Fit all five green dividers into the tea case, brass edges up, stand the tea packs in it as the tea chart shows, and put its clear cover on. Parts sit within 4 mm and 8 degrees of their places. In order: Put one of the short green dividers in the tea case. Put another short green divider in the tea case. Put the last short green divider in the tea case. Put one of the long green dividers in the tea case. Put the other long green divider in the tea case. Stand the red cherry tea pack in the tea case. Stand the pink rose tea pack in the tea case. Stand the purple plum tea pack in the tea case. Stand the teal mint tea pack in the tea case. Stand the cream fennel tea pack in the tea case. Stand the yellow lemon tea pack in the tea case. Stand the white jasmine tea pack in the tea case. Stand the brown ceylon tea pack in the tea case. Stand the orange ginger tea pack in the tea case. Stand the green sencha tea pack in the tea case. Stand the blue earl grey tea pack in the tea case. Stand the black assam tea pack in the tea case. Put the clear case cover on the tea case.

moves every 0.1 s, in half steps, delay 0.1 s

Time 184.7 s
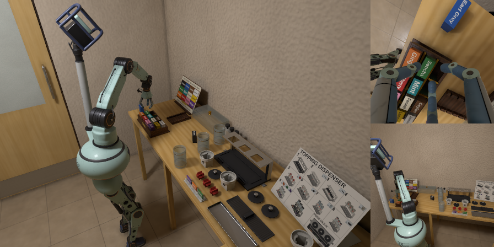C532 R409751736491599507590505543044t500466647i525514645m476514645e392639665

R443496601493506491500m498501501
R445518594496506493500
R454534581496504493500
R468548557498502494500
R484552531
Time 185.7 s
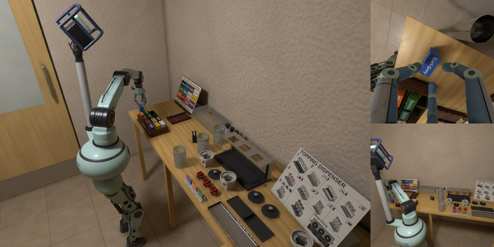C532 R394759765500600500593500537049t500467647i528516646m472516647e381668684

hold
hold
R500520500t500495500i505503501m495503500
R500538500500502500500
R500544500
R500536500i502501500
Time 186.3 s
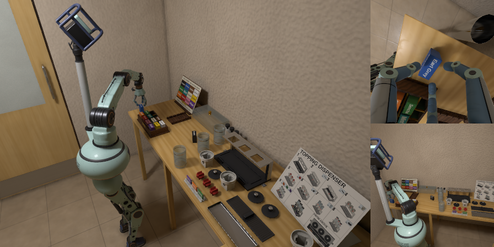C532 R394763765500600500593500537056t500464647i531518647m469518647e381671684

R500520500
R500506500
hold
hold
Rt500505500i495497500m504497500
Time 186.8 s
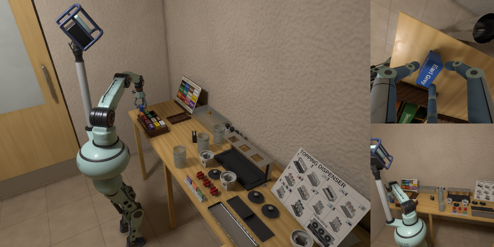C532 R394768765500600500593500537060t500462647i533519647m467519647e381673685

R500502500
Rt500505500i495497500m504497500
R500504500t500505500i495497500m505498500
Rt500505500i495497500m505498500
R500502500t500505500i495497500m505498500
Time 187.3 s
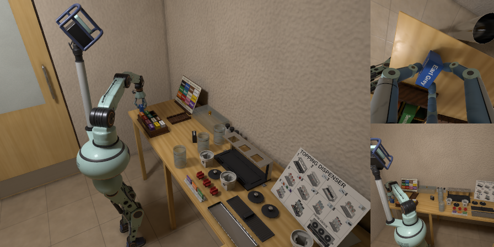C532 R394769765500600500593500537046t500469647i526515647m473516647e381674685

R500502500t500501500i495497500m504497500
Ri500500499m504497500
R500500500t500499500m505496500
R500494500m505496500
R500474500m505496499
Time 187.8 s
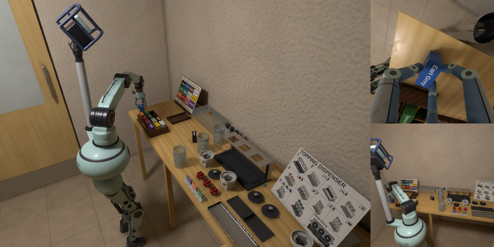C532 R394769765500600500593500537040t500469647i524514646m479513647e381674685

R501450498t500503499i498499500m503498499
R512430484499498502500t500508498i494496498m505496497
R524416468497496505500t500511496i490494496m509494495
R543414446497496505500t500511496i491494496m509493495
R559422428497496505500i494494498m508492496
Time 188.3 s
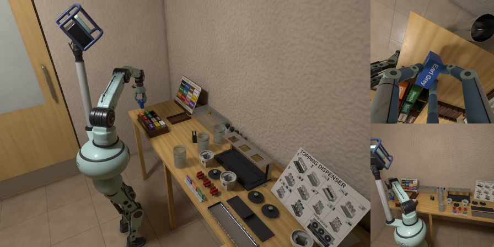C532 R399750758497600499592503539032t500471646i518513644m484513645e384657678

R569438414495496505500t500510497i497495499m506491497
R574454409493494506500i498494499m504491497
R579472405495494505500
R583486402495496505500
R579502405495498505500m503491497
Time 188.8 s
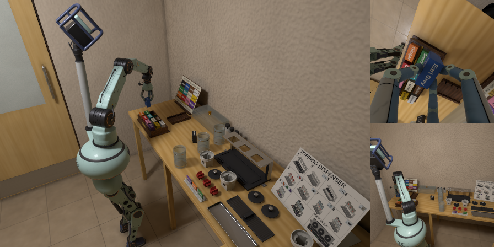C532 R417739736493600497590508542031t500471647i518512645m485512645e392640666

R572518416497498505500
R554534439497496503500
R530540467i498494498m502490497
R513530486498498501500
hold
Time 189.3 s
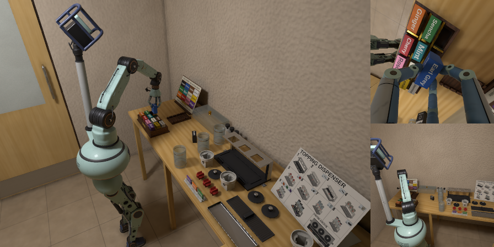C532 R431746719489599495589512544031t500470647i518512645m484510645e402637658

Ri500494499m502491498
hold
hold
hold
hold
R500504500504498501500i501493499
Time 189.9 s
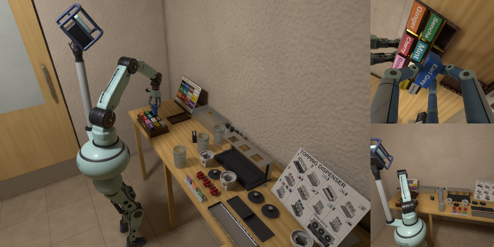C532 R431746719490599495589512545031t500470647i518511645m484510646e402637658

R500512500509496502500
R500528500508496500500
R500544500506496500500
R500550500
R500552500500500500500
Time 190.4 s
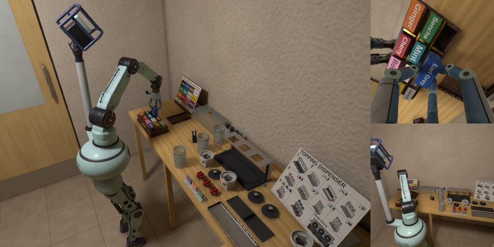C532 R430754719489599500587510548031t500470647i519511645m484510646e404639659

R498550501
R498548499
R498538499
R500528500
R500516500
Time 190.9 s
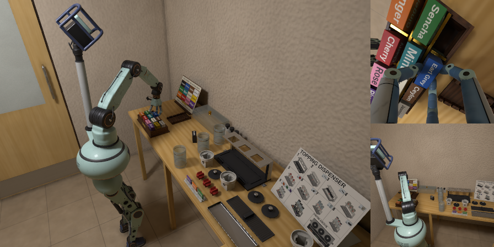C532 R430765719489599499587510548031t500470647i519511645m484510646e405645662

Rt500513496
hold
Rt500512496i494497497m507495496
hold
hold
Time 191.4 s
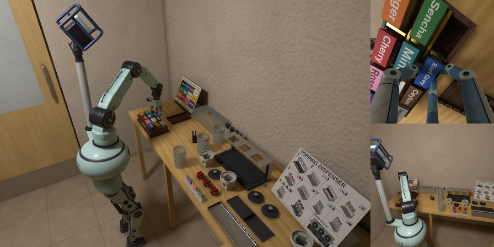C532 R430767719489599500587509548029t500470647i517511644m486511644e406646663

R501502502t500509497i497497499m504495498
Rt500502499i500499500m500498500
Rt500498500i502500501m497500501
R502496501t500496500i504501500m496501501
R502476501t500495500i506502500m494502501
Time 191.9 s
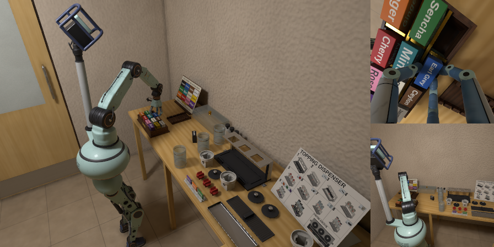C532 R430767719489599500587510548031t500468647i517511644m487511644e406646663

R503452497i505502500
R510442483t500498500
R519444464t500502500i503502501m493503501
R537450433500502500500t500503500i504502502m492503501
R553458406500504500500t500503500i504502502m493503501
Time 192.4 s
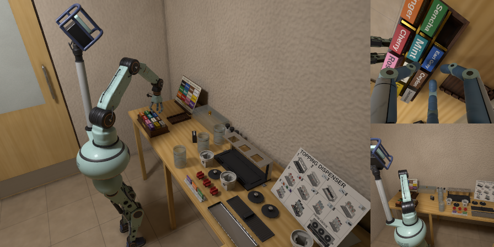C532 R434754714489599500587509548043t500465647i523514645m479514645e405638657

R561470392498506501500m495502501
R562482387498508499500i502501501
R561492385497512497500
R561500383496518495500
R558510380496522495500i501500500
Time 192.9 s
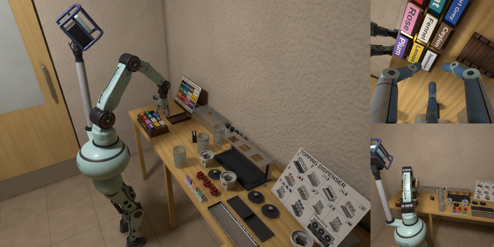C532 R450748684491600501591508540048t500467647i527516647m472516646e410627640

R554518381496526495500
R553522384496524493500
R555520383496520495500
R555518383499516496500
R556516381499512496500
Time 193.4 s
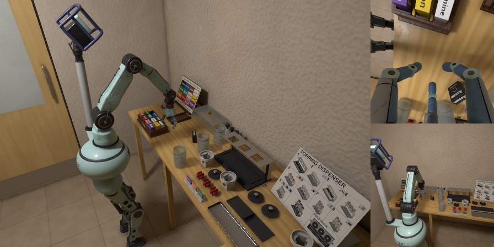C532 R464753651495600500598505520049t500467647i528516647m472517646e416624626

R556512382497506497500
R553512385498504499500
R547510402
R535508426498502499500
R520506459
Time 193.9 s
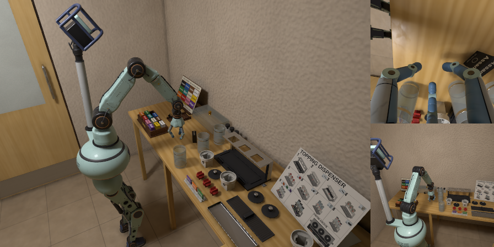C532 R477756622496600501599503515049t500467647i528516647m472517646e424626612

R507502488
hold
hold
hold
B501504500
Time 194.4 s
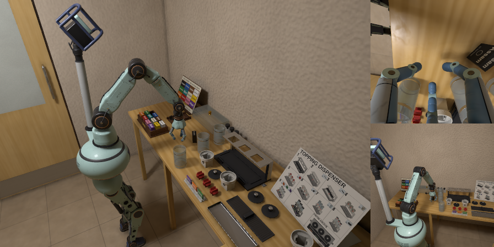C532 R479756619497600500599503514049t500467647i528516647m472517646e426627610

R500500500 B503511500
B505518500
R499500504 B506525499
B507529499
B508532499
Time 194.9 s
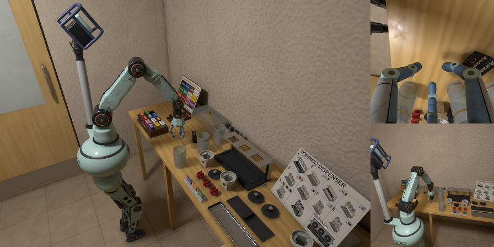C532 R477756629497600500599503514049t500467647i528516647m472517646e423627620

B509532500
B508530500
B507527500
B505521499
B504514499
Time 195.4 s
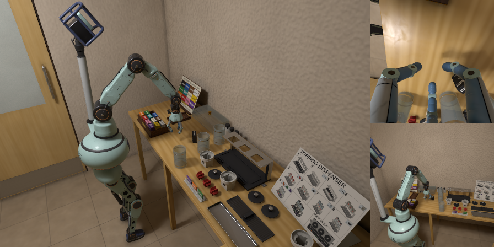C532 R473756643497600499599503514049t500467647i528516647m472517646e421627633

B502507500
B506505500
B516509500
B529518500
B539525501
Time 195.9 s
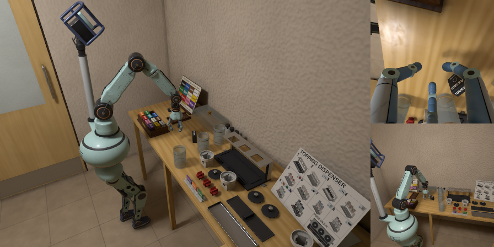C532 R476756651497600500599503514049t500467647i528516647m472516646e423627643

B545530501
R501502502500500500500 B547531501
B543528500
B535523500
B523515500
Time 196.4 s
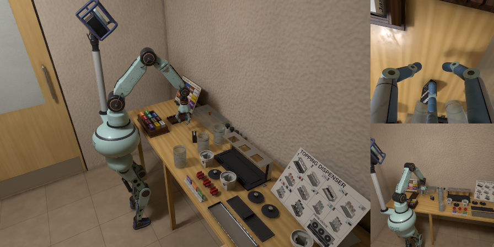C532 R491757677497600499599503514049t500467647i528516647m472516646e437626667

B510506500
hold
hold
hold
hold
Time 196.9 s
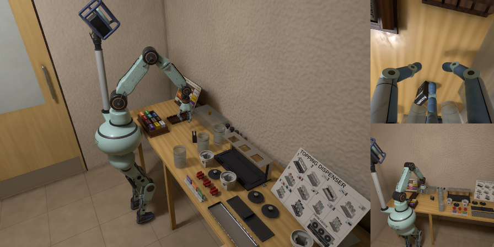C532 R491756678497600500599503514049t500467647i528516647m472516646e438627670

hold
hold
hold
R514488467499506498500
R529478434499512496500
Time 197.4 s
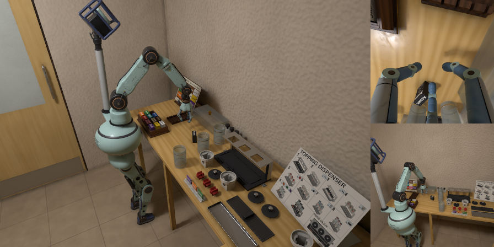C532 R493755676498600500599502512049t500467647i528516647m472516646e438626668

R540478406501512498500
R549484393501510498500
R552498396499506498500
R548512410498504499500
R532532437498504499500
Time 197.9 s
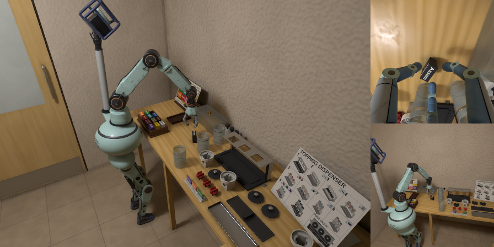C532 R505753650499600500600501504049t500467647i528516647m472516646e443629655

R519542465499504498500
R508528485
hold
hold
hold
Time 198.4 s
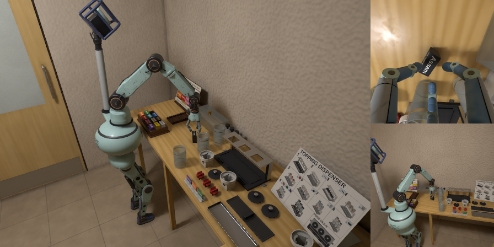C532 R507759645500600500600500503049t500467647i528516647m472516646e447634653

R501502502
hold
hold
hold
R498520499500502500500t500495499i505503500m495502500
R498540499
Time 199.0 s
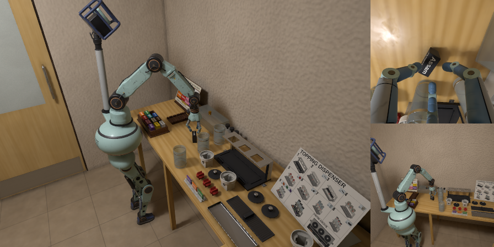C532 R507759645500600500600500502049t500467647i528516647m472517646e448634653

R500544500500502500500t500496500m496502500
R502536499
R500522500
hold
hold
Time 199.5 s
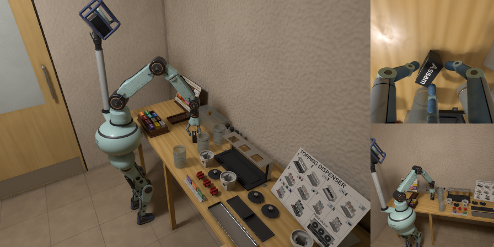C532 R507768645500600500600500501060t500462647i533519647m468519646e451639653

hold
Rt500505500i495497500m504498500
R500502500
Rt500505500m504498500
R500504500t500506500i495497500m504498500
Rt500505500i495498500m504498500
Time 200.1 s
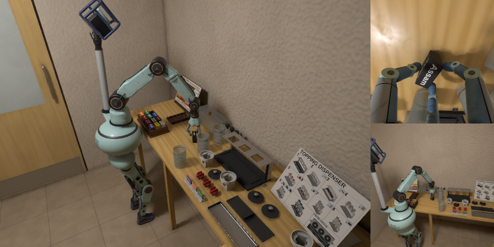C532 R507769645500600500600500501049t500467647i528516647m471517646e452639653

R500502500t500505500i495497500m504498500
Ri495497500m504497500
R500502500t500500499i500499500m504497500
R500500500m504497500
R500494500m505497500
